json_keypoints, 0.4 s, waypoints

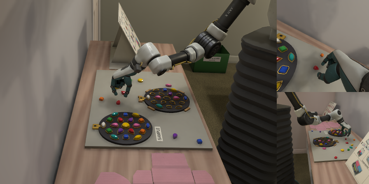R 481 -469 860, 0 0 -100, 48 -88 0, 15, tips 15 26 125, 15 68 125, 6 44 74, -10 40 66, -22 39 59. Base. Camera 1304 328 1510, -67 -57 -49, -67 74 6
{"arm": {"points": [480.8, -469.9, 980.4, 472.1, -454.0, 860.5, 489.0, -484.9, 860.3], "thumb": [14.9, 25.7, 124.8], "index": [15.2, 67.7, 125.4], "middle": [6.2, 44.0, 74.0], "ring": [-9.6, 40.0, 65.8], "little": [-21.5, 39.0, 59.4]}, "base": [0.0, 0.0, 0.000]}

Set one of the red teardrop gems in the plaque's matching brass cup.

{"arm": {"points": [494.5, -470.6, 948.0, 485.8, -455.2, 828.1, 503.5, -485.6, 828.0], "thumb": [15.0, 25.6, 124.7], "index": [15.1, 67.8, 125.3], "middle": [6.2, 44.0, 74.2], "ring": [-9.6, 39.9, 65.8], "little": [-21.3, 38.9, 59.5]}}
